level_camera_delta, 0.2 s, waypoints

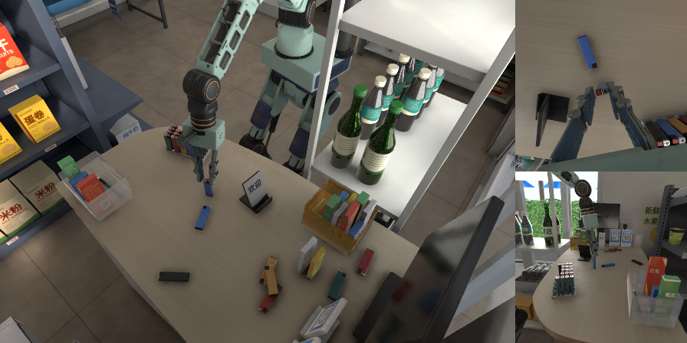R -145 769 613, -6 98 -18, -95 0 31, 26. Base. Camera 866, 0 77 63, 100 0 0

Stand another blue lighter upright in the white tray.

R500500500500500500487 B500500500
